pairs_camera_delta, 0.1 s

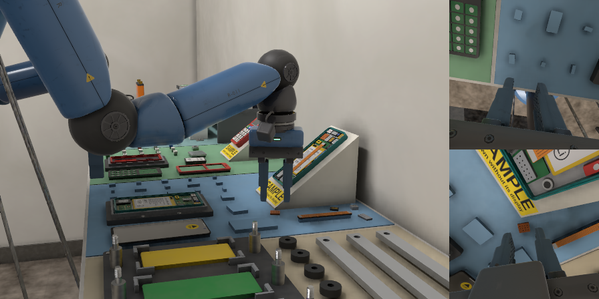R 93 81 909, 1 98 22, 99 2 -11, 31. L -272 44 1054, 1 98 22, 24 21 -95, 30. Base. Camera 314, 0 -98 -22

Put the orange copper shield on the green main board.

R: position x=+0 y=+5 z=+1 rotation rx=+0.0 ry=+0.1 rz=+0.0 | L: position x=+0 y=+0 z=+0 | base forward=+0 left=+0 turn_left=+0.0
